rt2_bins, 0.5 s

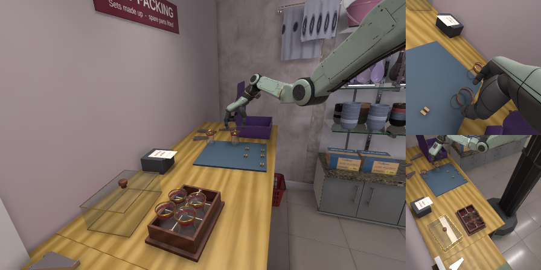R 641 -405 126, -1 0 -100, 94 34 -1, 41, tips 20 15 149, 20 97 150, 8 52 90, -13 49 80. Camera 309 581 441, 45 -83 -33, -88 -46 -6

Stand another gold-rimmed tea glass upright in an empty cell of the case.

0 128 128 103 126 127 130 173 129 131 128 128 125 128 128 128 128 128 128 128
